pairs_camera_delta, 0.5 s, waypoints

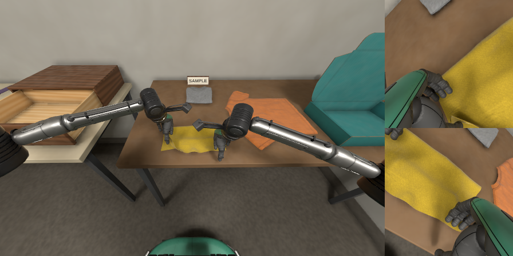R 103 94 504, 0 86 51, 1 -51 86, 50, tips 15 14 124, 21 79 125, 4 79 125, -13 80 121, -28 82 109. L -103 37 562, 0 86 52, 0 52 -86, 52, tips 15 -14 124, 21 -80 125, 4 -81 125, -12 -81 121, -27 -83 109. Base. Head 0 36. Camera 452, 0 -70 -72

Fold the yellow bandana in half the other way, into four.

R: position x=+0 y=+0 z=+0 grip=-1 thumb thumb_x=+0 thumb_y=+0 thumb_z=+0 index index_x=+0 index_y=+0 index_z=+0 middle middle_x=+0 middle_y=+0 middle_z=+0 ring ring_x=+0 ring_y=-1 ring_z=+0 little little_x=+0 little_y=+0 little_z=+0 | L: position x=-1 y=-4 z=-8 rotation rx=-0.1 ry=+0.0 rz=+0.0 grip=+1 thumb thumb_x=+0 thumb_y=+0 thumb_z=+0 index index_x=+0 index_y=-1 index_z=+0 middle middle_x=-1 middle_y=+0 middle_z=+0 ring ring_x=+0 ring_y=+0 ring_z=+0 little little_x=+0 little_y=+0 little_z=+0 | base forward=+0 left=+0 turn_left=+0.0
